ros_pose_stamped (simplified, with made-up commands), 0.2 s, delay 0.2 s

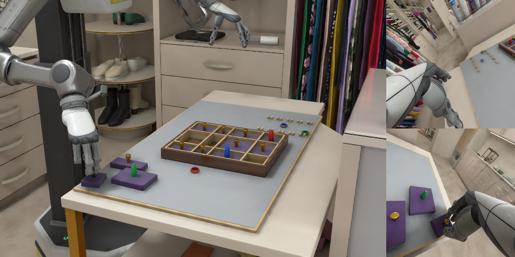R 233 -604 55, 0 0 -100, 56 -83 0, 22, tips 15 31 135, 26 70 136, 6 70 135, -11 43 72. L 475 105 242, 0 0 -100, -100 0 0, 104, tips 9 10 133, 25 -112 135, 6 -113 135, -11 -113 131. Base. Camera 701 -1606 563, -19 92 -35, 98 20 0
right_pose: {position: {x: 0.2331, y: -0.6035, z: 0.0549}, orientation: {x: 0.956, y: 0.294, z: 0.002, w: 0.000}}
right_gripper: {position: 0.0225}
right_thumb: {thumb_x: 0.0153, thumb_y: 0.0310, thumb_z: 0.1346}
right_index: {index_x: 0.0256, index_y: 0.0696, index_z: 0.1356}
right_middle: {middle_x: 0.0065, middle_y: 0.0697, middle_z: 0.1354}
right_ring: {ring_x: -0.0108, ring_y: 0.0435, ring_z: 0.0716}
left_pose: {position: {x: 0.4754, y: 0.1051, z: 0.2420}, orientation: {x: 0.707, y: -0.707, z: -0.001, w: 0.000}}
left_gripper: {position: 0.1037}
left_thumb: {thumb_x: 0.0088, thumb_y: 0.0099, thumb_z: 0.1331}
left_index: {index_x: 0.0249, index_y: -0.1124, index_z: 0.1349}
left_middle: {middle_x: 0.0065, middle_y: -0.1126, middle_z: 0.1353}
left_ring: {ring_x: -0.0113, ring_y: -0.1132, ring_z: 0.1313}
base: {forward: 0.0000, left: 0.0000, turn_left: 0.000}

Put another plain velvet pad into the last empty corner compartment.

right_pose: {position: {x: 0.2332, y: -0.6027, z: 0.0516}, orientation: {x: 0.956, y: 0.294, z: 0.002, w: 0.000}}
right_gripper: {position: 0.0167}
right_thumb: {thumb_x: 0.0163, thumb_y: 0.0380, thumb_z: 0.1346}
right_index: {index_x: 0.0256, index_y: 0.0636, index_z: 0.1346}
right_middle: {middle_x: 0.0065, middle_y: 0.0696, middle_z: 0.1354}
left_pose: {position: {x: 0.4755, y: 0.1051, z: 0.2419}, orientation: {x: 0.707, y: -0.707, z: -0.001, w: 0.000}}
